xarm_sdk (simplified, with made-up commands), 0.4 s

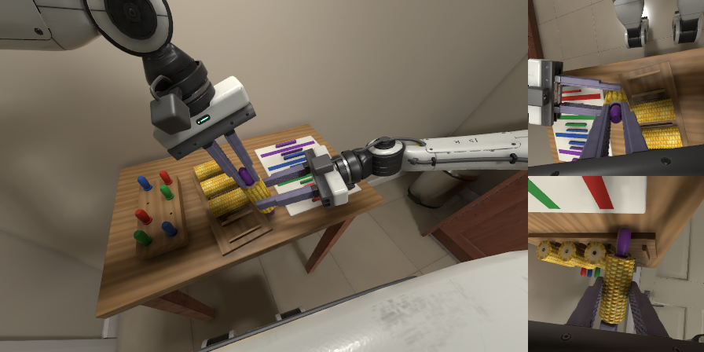R 376 -78 92, 15 93 -34, -99 16 -1, 42. L 380 -52 153, -6 -34 -94, -11 94 -33, 17. Base. Head -16 49. Camera 146 -21 422, 64 -18 -75, -27 -96 0
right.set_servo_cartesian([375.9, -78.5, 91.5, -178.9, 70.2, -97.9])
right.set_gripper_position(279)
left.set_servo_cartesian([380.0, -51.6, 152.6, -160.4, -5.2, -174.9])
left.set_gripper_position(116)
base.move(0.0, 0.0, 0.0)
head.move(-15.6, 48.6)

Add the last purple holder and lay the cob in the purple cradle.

right.set_servo_cartesian([375.8, -79.0, 91.0, -178.8, 70.1, -97.8])
right.set_gripper_position(262)
left.set_servo_cartesian([380.1, -50.5, 153.7, -160.4, -5.2, -174.9])
left.set_gripper_position(229)
